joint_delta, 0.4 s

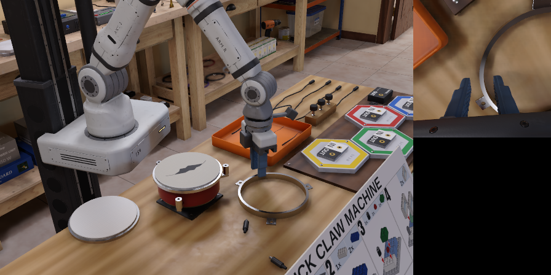R joints 8 31 112 0 37 -50, 549 -68 36, 0 0 -100, 67 -74 0, 30. Torso joints 419. Base. Camera 823 -1017 673, -35 80 -48, 93 37 -5

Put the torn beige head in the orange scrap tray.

R589418475562706479500 B500500500
